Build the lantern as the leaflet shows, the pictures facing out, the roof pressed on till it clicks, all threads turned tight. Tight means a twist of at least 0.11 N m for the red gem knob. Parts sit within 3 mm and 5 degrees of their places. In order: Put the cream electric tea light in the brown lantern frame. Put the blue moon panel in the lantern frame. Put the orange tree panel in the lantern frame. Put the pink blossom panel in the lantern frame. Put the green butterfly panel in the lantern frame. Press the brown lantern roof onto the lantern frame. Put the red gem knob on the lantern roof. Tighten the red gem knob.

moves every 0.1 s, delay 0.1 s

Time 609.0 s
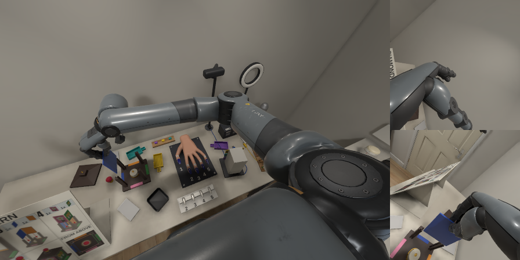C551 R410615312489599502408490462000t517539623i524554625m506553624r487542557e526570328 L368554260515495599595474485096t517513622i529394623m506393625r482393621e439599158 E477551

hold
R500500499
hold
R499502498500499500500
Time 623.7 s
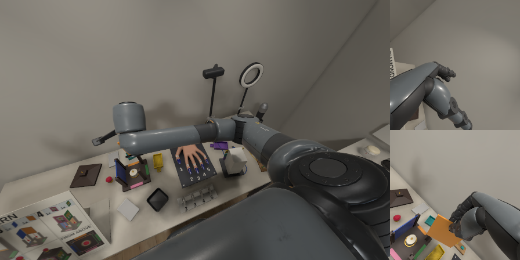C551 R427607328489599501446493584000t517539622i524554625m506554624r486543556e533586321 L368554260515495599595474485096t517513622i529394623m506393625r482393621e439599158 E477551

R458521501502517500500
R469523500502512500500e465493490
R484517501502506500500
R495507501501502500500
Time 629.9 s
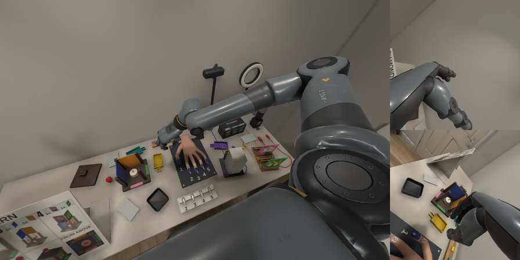C551 R475629334489597520413500452022t517527623i525567625m506566624r487541566e579542326 L368554260515495599595474485096t517513622i529394623m506393625r482393621e439599158 E477551

R545500504504470497500
R549501504503470495500
R552500504502470492500
R553500505502470489500
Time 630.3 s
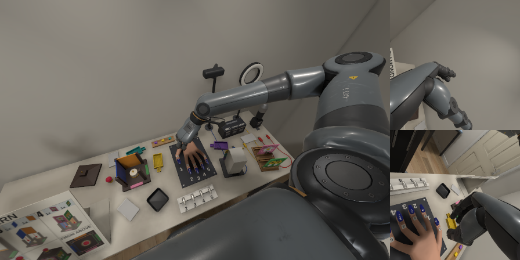C551 R495629336486597520442508419022t517527623i525567625m506566624r487541566e588540321 L368554260515495599595474485096t517513622i529394623m506393625r482393621e439599158 E477551

R553499505503471488500
R554500505505471488500e510490491
R555500505506473489500e511489489
R555500505506475490500
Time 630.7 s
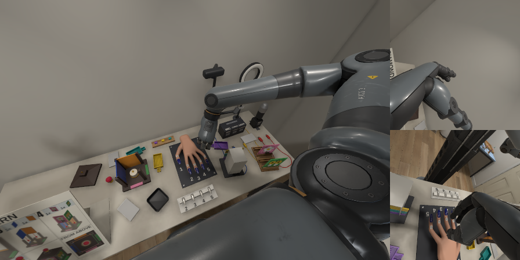C551 R518629338492597523482521404022t517527623i525567625m506566624r487541566e593536316 L368554260515495599595474485096t517513622i529394623m506393625r482393621e439599158 E477551

R555500504505480492500
R555501505504485493500
R556501505502490495500
R556500505500495496500
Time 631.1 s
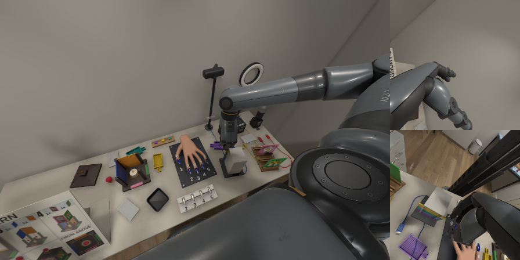C551 R541629340494596527507527404022t517527623i525567625m506566624r487541566e601533307 L368554260515495599595474485096t517513622i529394623m506393625r482393621e439599158 E477551

R554499505
R554500505499500498500
R554500505499500498500
R554500505499500497500
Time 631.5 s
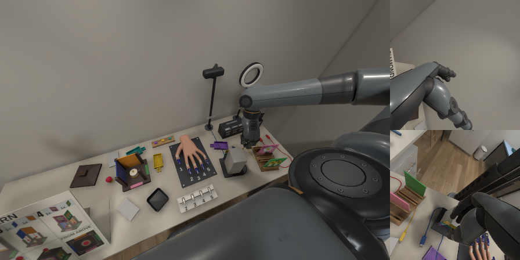C551 R565629343496596526509526404022t517527623i525567625m506566624r487541566e607529296 L368554260515495599595474485096t517513622i529394623m506393625r482393621e439599158 E477551

R554501505499500498500
R554503504499500498500
R552509504499500499500
R548517504
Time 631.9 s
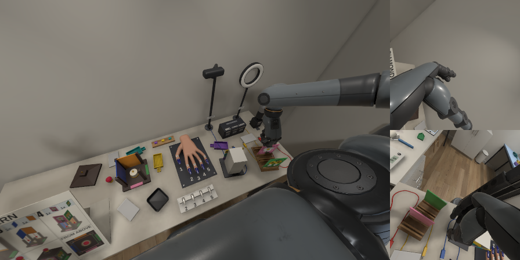C551 R588631345498597525510525404022t517527623i525567625m506566624r487541566e610527290 L368554260515495599595474485096t517513622i529394623m506393625r482393621e439599158 E477551

R538522504500500500500
R526522502
R513514501501500500500
R505506500
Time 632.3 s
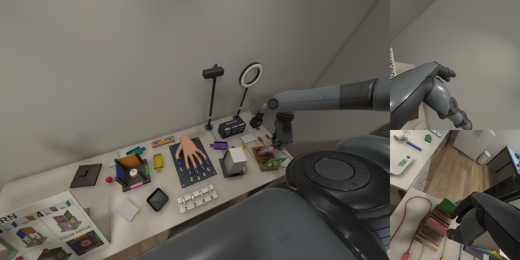C551 R600639346498597525510525404022t517527623i525567625m506566624r487541566e609529292 L368554260515495599595474485096t517513622i529394623m506393625r482393621e439599158 E477551

hold
R499499500500500500500
hold
Rt500493501i500496500m500495501
